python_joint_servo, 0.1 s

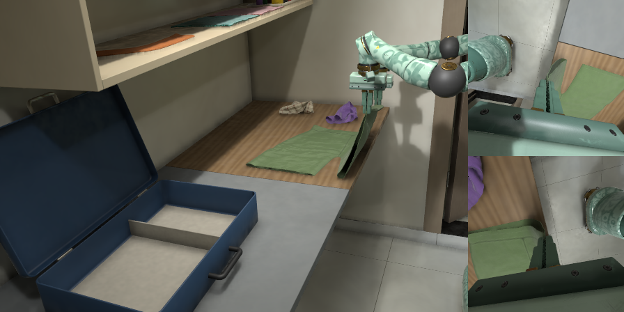R joints 75 25 -66 64 104 -115 -17, 593 -214 147, 0 0 -100, -100 2 0, 3. L joints 86 33 -68 77 124 -130 -2, 568 223 261, 1 0 -100, 100 -1 1, 3. Torso joints 347. Base. Camera 337 1703 748, 41 -82 -39, -91 -41 -9
right.servo_j([1.302, 0.442, -1.146, 1.113, 1.817, -2.005, -0.304])
right.gripper.move(0.003)
left.servo_j([1.501, 0.570, -1.188, 1.346, 2.165, -2.263, -0.043])
left.gripper.move(0.003)
torso.move(0.347)
base.move(0.000, 0.000, 0.000)

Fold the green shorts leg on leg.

right.servo_j([1.287, 0.480, -1.153, 1.196, 1.838, -2.017, -0.254])
right.gripper.move(0.000)
left.servo_j([1.500, 0.604, -1.201, 1.415, 2.188, -2.260, -0.005])
left.gripper.move(0.006)
base.move(0.010, 0.000, 0.000)
